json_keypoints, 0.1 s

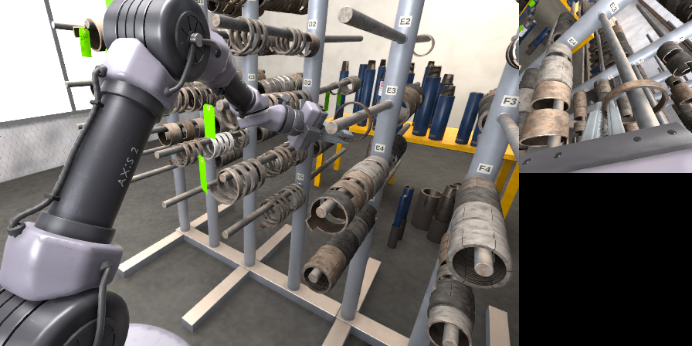R 540 -454 1106, 21 -93 -30, -23 -34 91, 9. Camera -164 -201 1322, 91 -4 -41, -3 -100 2
{"arm": {"points": [515.5, -341.9, 1141.7, 543.5, -448.8, 1092.8, 536.8, -458.6, 1118.8]}}

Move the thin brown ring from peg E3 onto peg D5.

{"arm": {"points": [478.3, -305.1, 1146.1, 499.1, -415.1, 1101.7, 493.8, -421.6, 1119.8]}}
